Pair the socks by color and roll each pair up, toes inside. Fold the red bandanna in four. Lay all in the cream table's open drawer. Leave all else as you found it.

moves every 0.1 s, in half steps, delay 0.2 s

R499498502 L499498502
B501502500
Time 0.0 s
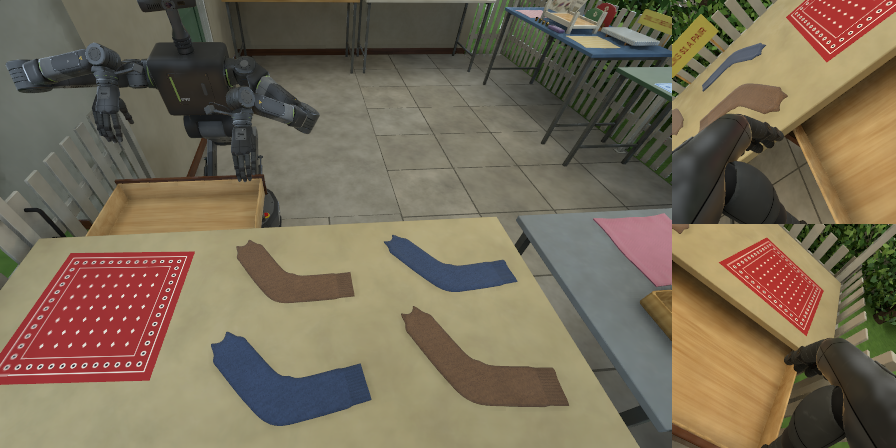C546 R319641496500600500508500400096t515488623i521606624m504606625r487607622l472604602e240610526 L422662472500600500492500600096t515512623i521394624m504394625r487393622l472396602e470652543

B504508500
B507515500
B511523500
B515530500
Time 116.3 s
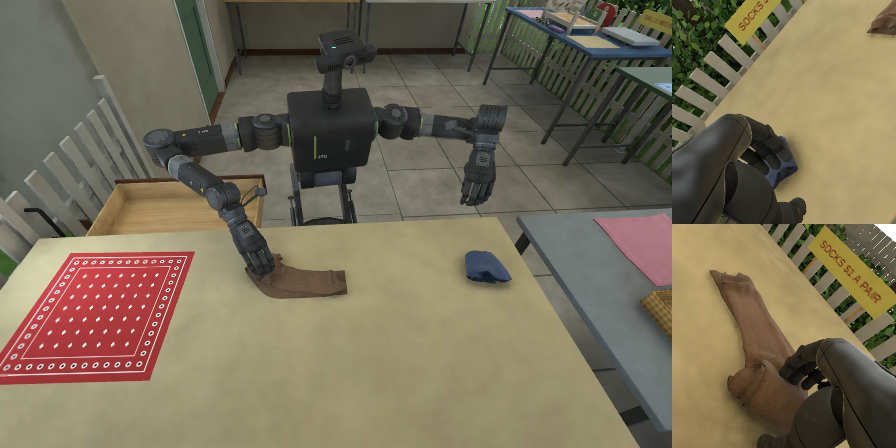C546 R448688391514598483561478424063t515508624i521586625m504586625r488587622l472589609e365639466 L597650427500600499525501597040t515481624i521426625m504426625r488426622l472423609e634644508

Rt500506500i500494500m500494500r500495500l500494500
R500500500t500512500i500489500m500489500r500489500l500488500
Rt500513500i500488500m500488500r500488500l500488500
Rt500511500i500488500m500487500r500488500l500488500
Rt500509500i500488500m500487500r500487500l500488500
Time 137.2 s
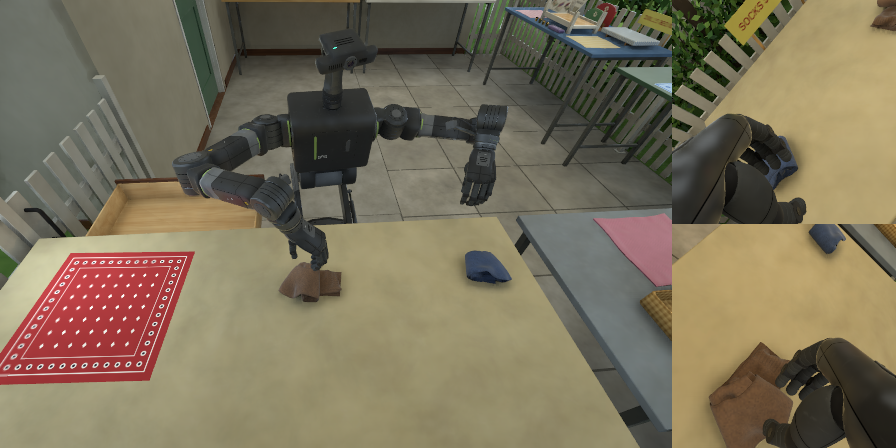C546 R478662376482598499598518500035t515522624i521572625m504571625r487572621l473574609e403629420 L597650427500600499525501597040t515481624i521426625m504426625r488426622l472423609e634644509

R436502481499510465500
R437504479499510465500
R448502484498506471500
R475500492
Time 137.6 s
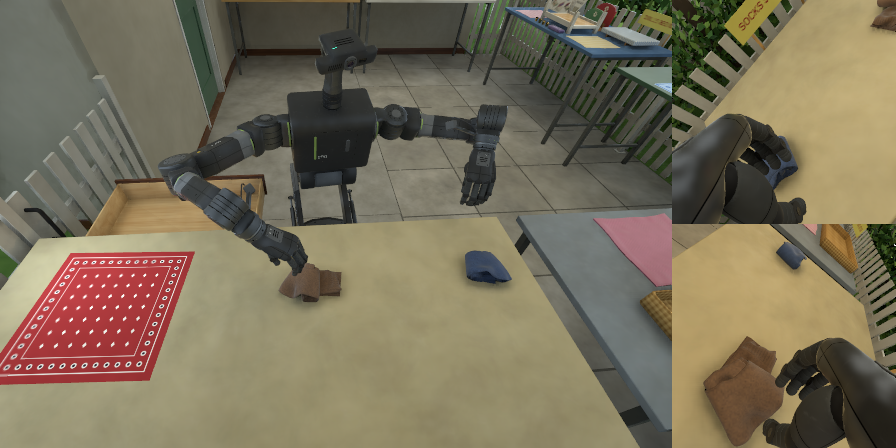C546 R467662371508600499599492493035t515522624i521572625m504571625r487572621l473574609e390636429 L597650427500600499525501597040t515481624i521426625m504426625r488426622l472423609e634644508

hold
R502498501500500500500
R499498502
R500500504500502500500t500497500i500502500m500503500r500503500l500503500
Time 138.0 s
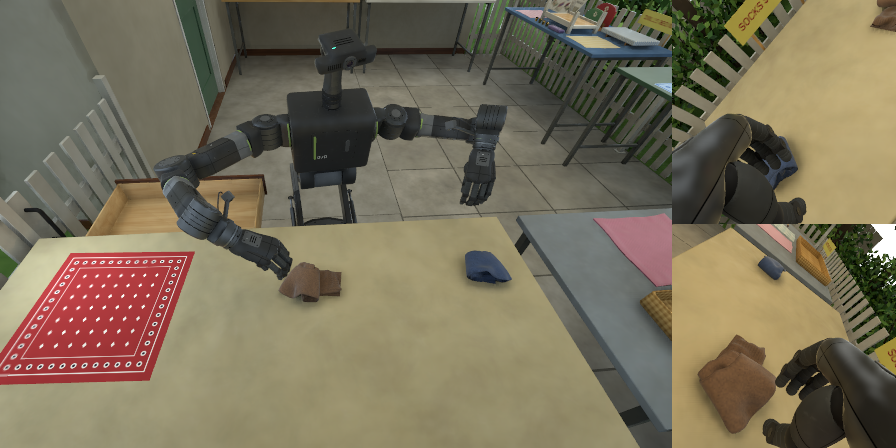C546 R462663369517598499598483492035t515522624i521572625m504571625r487572621l473574609e388638430 L597650427500600499524501597040t515481624i521426625m504426625r488426622l472423609e634644508

R511516515501506498500t500492500i500508500m500508500r500508500l500508500
R520534525500512496500t500487500i500513500m500513500r500513500l500513500
R524544531500516496500t500484500i500516500m500516500r500516500l500513499
R526542532500516496500t500485500i500514500m500514500r500514500l501510498e478510523
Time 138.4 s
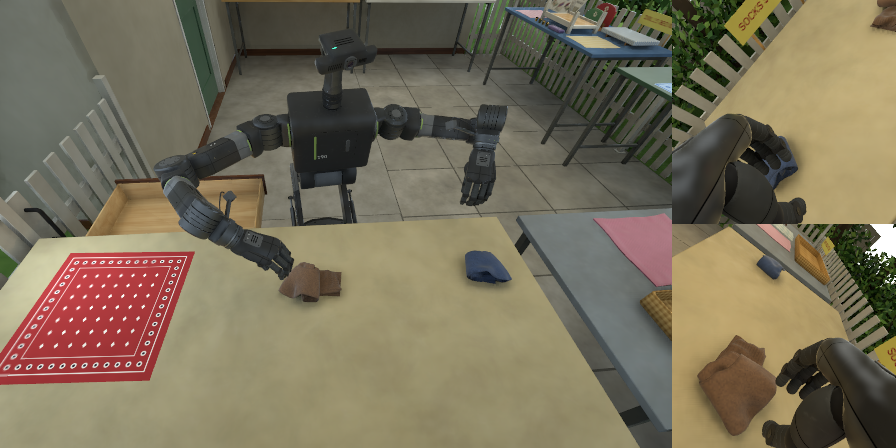C546 R464665371518598498598482489045t515517624i521577625m504577625r487577622l472580609e386640432 L597650426500600499525501597040t515481624i521426625m504426625r488426622l472423609e634644508

R528544533500514496500t500491500e480508522
R525542529498514495500
R517540522l500501500
R507534509499504497500
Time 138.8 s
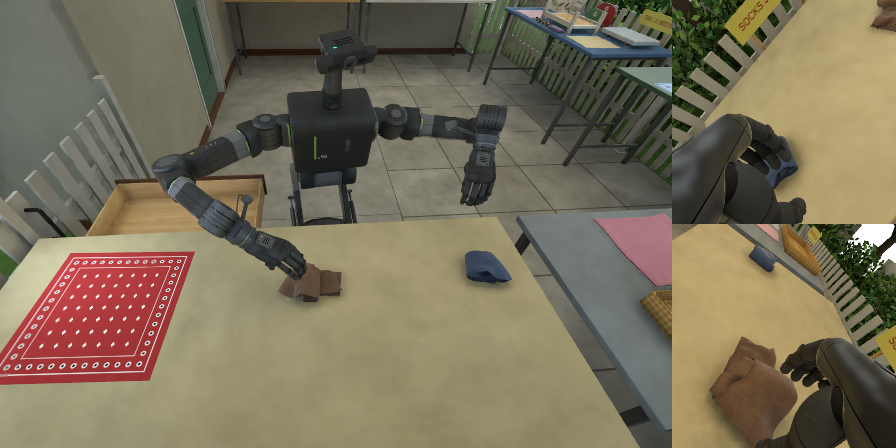C546 R470676378521598495595478477077t515501624i521593626m504593625r487593622l473592608e382642437 L597650427500600499525501597040t515481624i521426625m504426625r488426622l472423609e634644509

R504530501500502500500
R502530501l499502499
R504530501
R504528501
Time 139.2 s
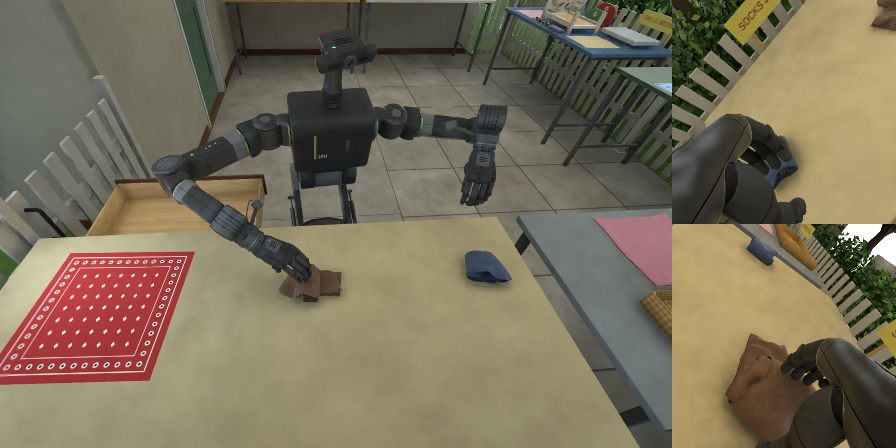C546 R471682379521598494594478475078t515500624i521593625m504593625r487594622l473593608e381645438 L597650426500600499524501597040t515481624i521426625m504426625r488426622l472423609e634644509

R502516501l500499501
hold
Rl500499500
Rl500501500
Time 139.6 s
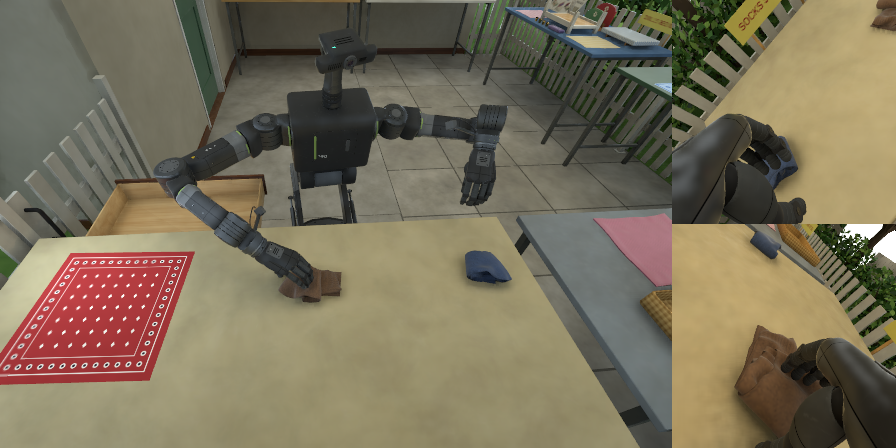C546 R472687379522597494594478475078t515500624i521593625m504593625r487594622l472594607e381646437 L597650427500600499525501597040t515481624i521426625m504426625r488426622l472423609e634644509

hold
Ri499500500
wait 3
Rt500505500i500495500m500495500r500494500l500497501
R502500501t500511500i500489500m500489500r500489500l500492502
Rt500511500i500488500m500488500r500488500l500489502
Rt500511500i500488500m500488500r500488500l500487501
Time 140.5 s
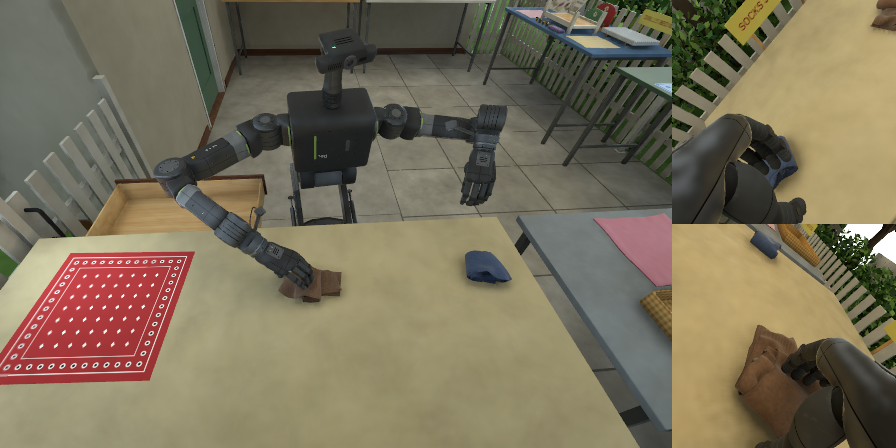C546 R472687379522597494594478475069t515505625i521589625m504589625r487588622l472591608e382646437 L597650427500600499524501597040t515481624i521426625m504426625r488426622l472423609e634644509

Rt500510500i500488500m500488500r500488500l500488500
Rt500510500i500488500m500488500r500488500l500489500
Rt500509500i500488500m500487500r500488500l500488500
Rt500510500i500487500m500487500r500489500l500488500
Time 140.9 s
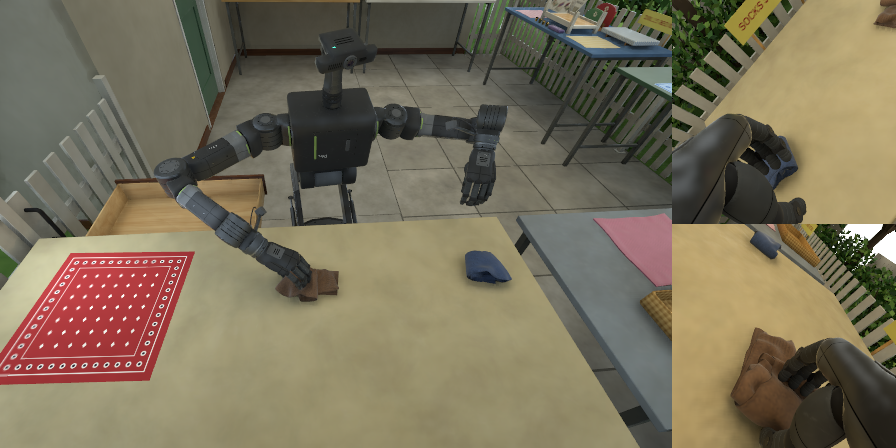C546 R473687379522597494594477475042t515518625i521575626m504575626r487572622l472575609e382646437 L597650427500600499525501597040t515481624i521426625m504426625r488426622l472423609e634644509

Rt500511500i500491500m500492500r500495500l501495500
Rt500510499i500492499m500494499r500496500l501496500
Rt500506499m500496499
Rm500498499r500496500l500496500
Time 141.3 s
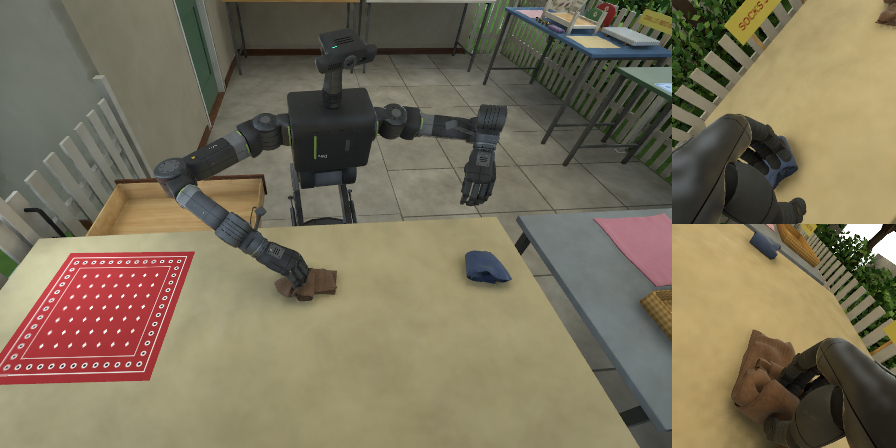C546 R473687379522597494594477475023t515527625i521566626m504565626r487563622l472565609e382646437 L597650427500600499524501597040t515481624i521426625m504426625r488426622l472423609e634644509

Rt501509497i500492498m501496499r500495500l500495500
Rt501516495i500488497m501495498
Rt502517494i500488496m500494498
Rt501514495r500498500l500499500
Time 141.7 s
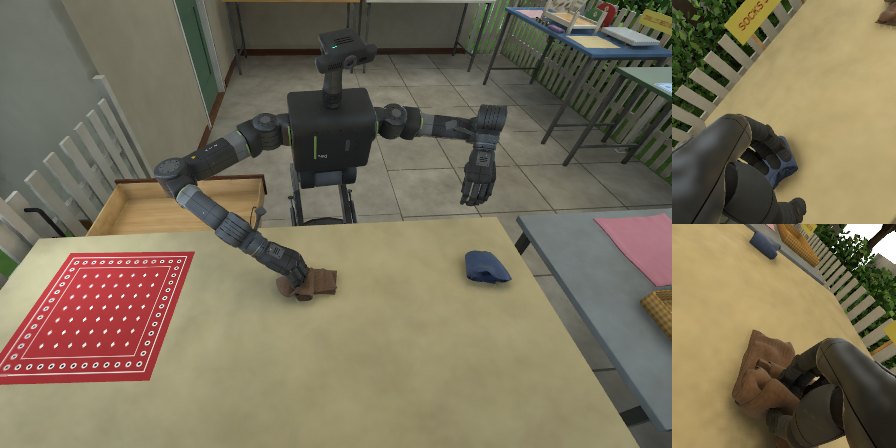C546 R473687379522597494594477475010t516536623i521560625m504561625r487558622l473559609e382646437 L597650427500600499525501597040t515481624i521426625m504426625r488426622l472423609e634644508

R499504502t501512496l500499500
Rt501510497i499493498
Rt501509497l500499500
Rt501507498i500494499m501497500r500498499l500499500
R499504502t500506499i500495499l500499500
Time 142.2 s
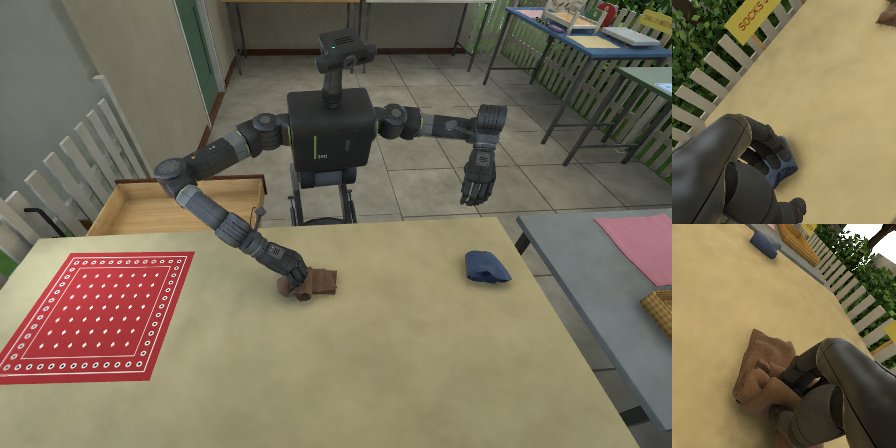C546 R473687379522597494594477475009t516536623i521559625m504560625r487556622l472557609e382646437 L597650427500600499524501597040t515481624i521426625m504426625r488426622l472423609e634644508

Rt500504499m500498500l500499500
R501504503t500503499i500496499r500498500l500498500
Rt500502500i500497500
R502506501t500501500i500498500
Rt500501500
Rr500498500
hold
R501508503t499501500
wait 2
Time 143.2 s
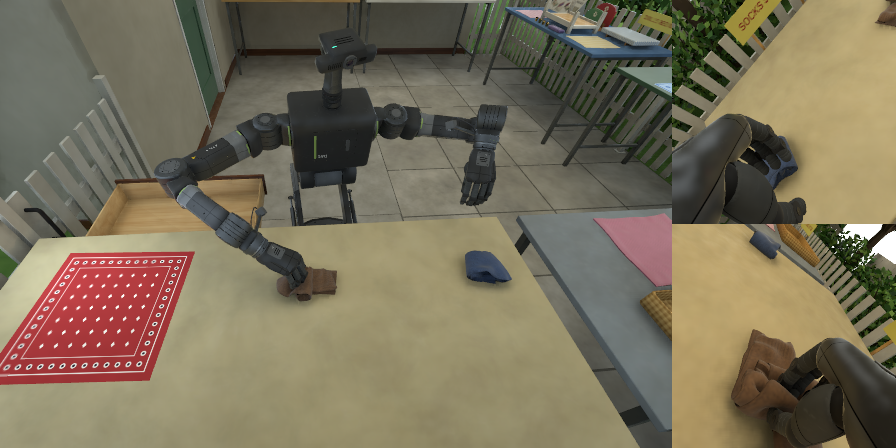C546 R473687378522597494594477475010t515533624i521557625m504559625r487553622l472555609e382647437 L597650427500600499525501597040t515481624i521426625m504426625r488426622l472423609e634644508

hold
R502508501
R502510501t500501500l500499500
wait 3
R502510501
hold
R501512503
R504508501503500508500
R506498500507498520500
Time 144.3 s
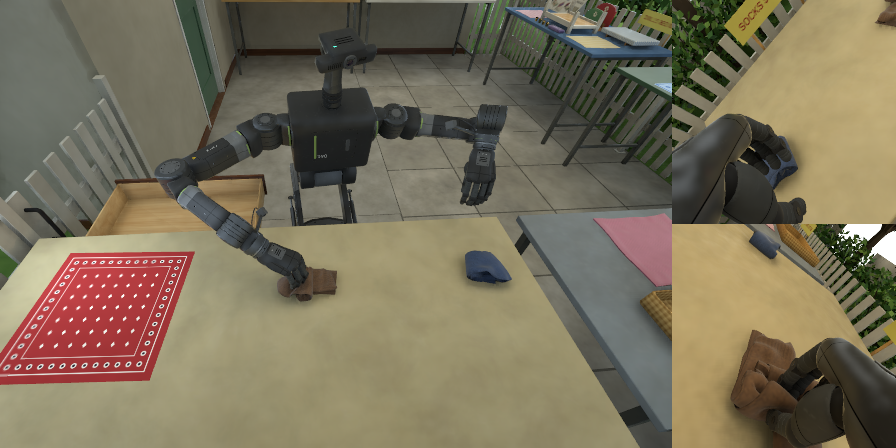C546 R473687378522597494594477475010t516532625i521557625m504558625r487553622l472554609e382647437 L597650427500600499525501597040t515481624i521426625m504426625r488426622l472423609e634644508

R509490499509498532500e535466460
R509484499511500539500
R509478499510502540500
R508474501510500540500t500503499
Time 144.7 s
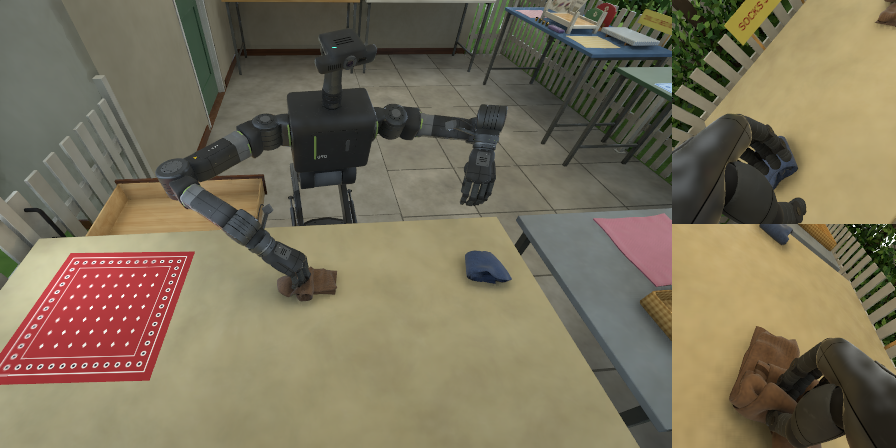C546 R474686378503600500597497475011t515531625i521557625m504558625r487553622l472554609e388641430 L597650426500600499524501597040t515481624i521426625m504426625r488426622l472423609e634644508

R513474501511498539500
R524474499509494538500
R533474498507490537500
R539472498507486537500
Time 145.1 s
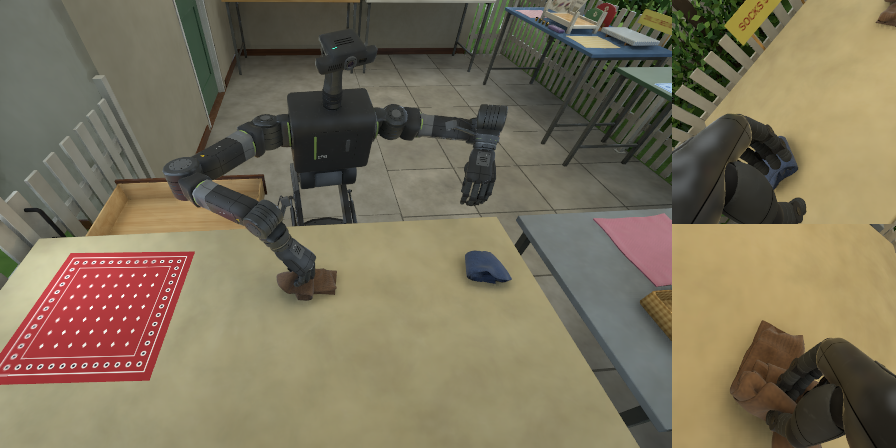C546 R477680378471596507593529478011t516532624i521558625m504558625r487553622l472554609e401634421 L597650427500600499524501597040t515481624i521426625m504426625r488426622l472423609e634644508

R544472498507484537500
R546474499507484537500e606458471
R545486501505486536500e608468476
R543502500502486538500e605484484
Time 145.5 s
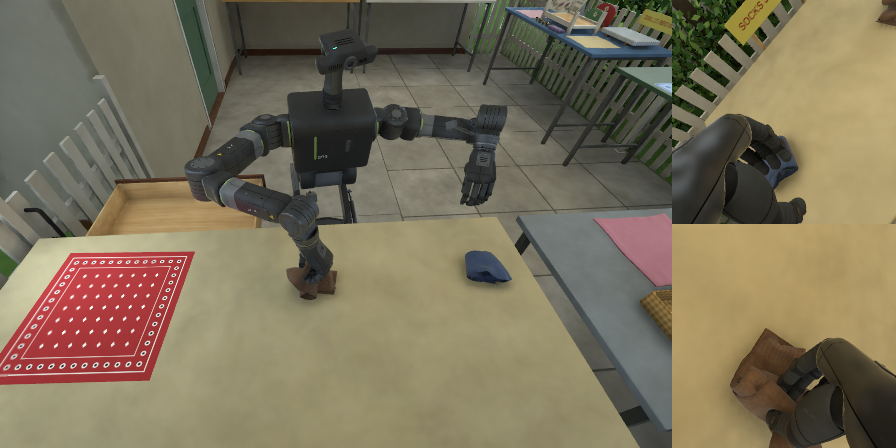C546 R484675377449586507585551488011t516532624i521558625m504558625r487553622l472554609e422626413 L597650427500600499525501597040t515481624i521426625m504426625r488426622l472423609e634644508

R539520500502486538500e606498488
R539526500502486538500
R539526500500486537500
R539526500500486537500
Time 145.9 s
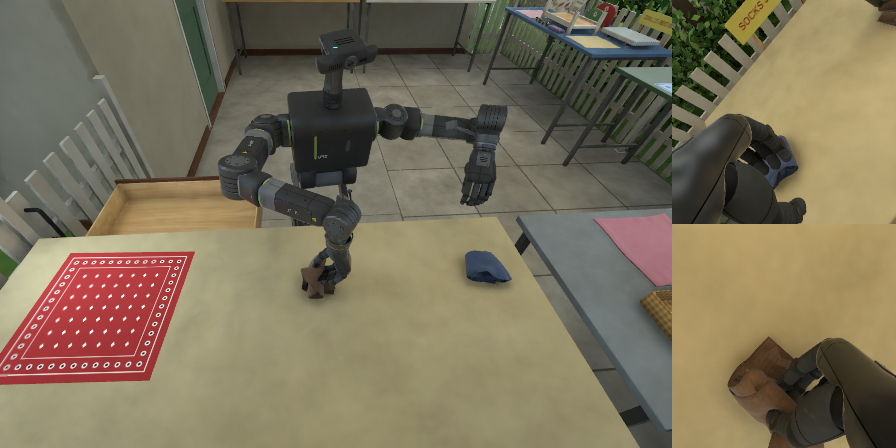C546 R492677377427569503569573497011t516532624i521558625m504558625r487553622l472554609e444624411 L597650427500600499524501597040t515481624i521426625m504426625r488426622l472423609e634643509

R530520501500488528500
R514510501
R500500500499498502500
hold
